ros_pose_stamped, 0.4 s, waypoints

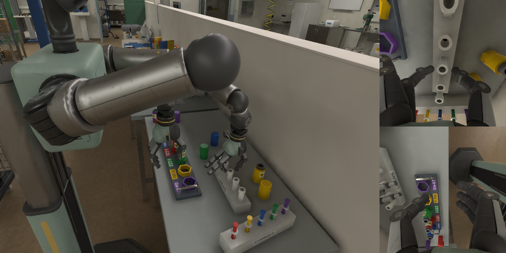R 324 -88 220, 0 0 -100, -100 -7 0, 57, tips 0 -38 145, 23 36 146, 0 37 147, -23 36 146. L 591 -55 104, -5 0 -100, 100 4 -5, 35, tips 0 27 145, 23 -100 132, 0 -25 146, -23 -103 129. Base. Camera 248 -739 721, 20 85 -49, 98 -22 2
right_pose: {position: {x: 0.3242, y: -0.0884, z: 0.2196}, orientation: {x: 0.730, y: -0.684, z: -0.001, w: 0.001}}
right_gripper: {position: 0.0567}
right_thumb: {thumb_x: 0.0000, thumb_y: -0.0378, thumb_z: 0.1445}
right_index: {index_x: 0.0230, index_y: 0.0360, index_z: 0.1461}
right_middle: {middle_x: 0.0000, middle_y: 0.0366, middle_z: 0.1466}
right_ring: {ring_x: -0.0230, ring_y: 0.0361, ring_z: 0.1461}
left_pose: {position: {x: 0.5914, y: -0.0553, z: 0.1042}, orientation: {x: -0.693, y: -0.720, z: 0.015, w: 0.018}}
left_gripper: {position: 0.0349}
left_thumb: {thumb_x: 0.0000, thumb_y: 0.0274, thumb_z: 0.1448}
left_index: {index_x: 0.0230, index_y: -0.1000, index_z: 0.1315}
left_middle: {middle_x: 0.0000, middle_y: -0.0252, middle_z: 0.1461}
left_ring: {ring_x: -0.0230, ring_y: -0.1028, ring_z: 0.1289}
base: {forward: 0.0000, left: 0.0000, turn_left: 0.000}

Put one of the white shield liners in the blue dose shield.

right_pose: {position: {x: 0.3243, y: -0.0886, z: 0.2196}, orientation: {x: 0.730, y: -0.684, z: -0.001, w: 0.001}}
right_thumb: {thumb_x: 0.0000, thumb_y: -0.0377, thumb_z: 0.1446}
right_index: {index_x: 0.0230, index_y: 0.0365, index_z: 0.1461}
right_middle: {middle_x: 0.0000, middle_y: 0.0362, middle_z: 0.1466}
right_ring: {ring_x: -0.0230, ring_y: 0.0364, ring_z: 0.1461}
left_pose: {position: {x: 0.5905, y: -0.0546, z: 0.0972}, orientation: {x: -0.693, y: -0.721, z: 0.015, w: 0.018}}
left_gripper: {position: 0.0302}
left_thumb: {thumb_x: 0.0000, thumb_y: 0.0247, thumb_z: 0.1447}
left_index: {index_x: 0.0230, index_y: -0.1028, index_z: 0.1287}
left_middle: {middle_x: 0.0000, middle_y: -0.0239, middle_z: 0.1468}
left_ring: {ring_x: -0.0230, ring_y: -0.1016, ring_z: 0.1291}
